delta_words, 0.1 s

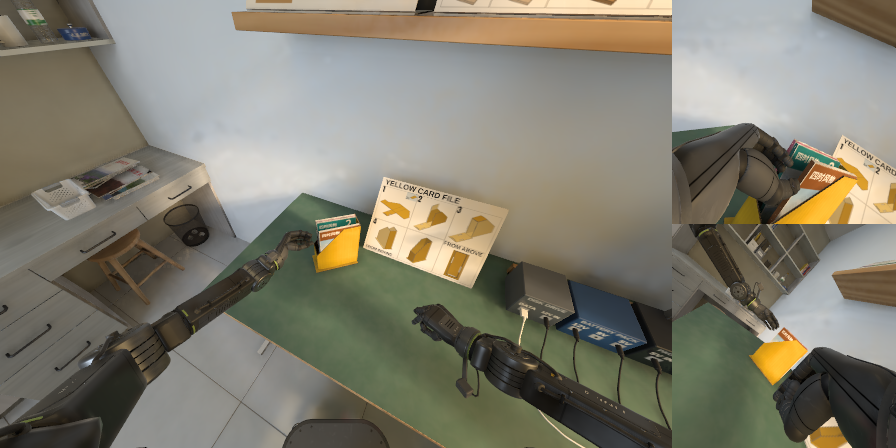R 204 586 228, -28 89 37, -54 -46 70, 0, tips 18 37 68, 14 40 104, 5 36 62, -9 33 56, -19 32 50. L -88 559 486, 94 20 29, 27 13 -95, 16, tips 13 -26 104, 17 -53 105, 4 -55 106, -10 -53 102, -23 -55 92. Base. Head 0 45. Camera 741, 0 71 71, 100 0 0

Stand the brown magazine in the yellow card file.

R left 1t500501500i500500500m500500501r500500500l500500500 L left 28 up 3 near 10 tipaway 0 close 1t500500500i500500500m500501500r500501500l500501500 B500500500 E500500
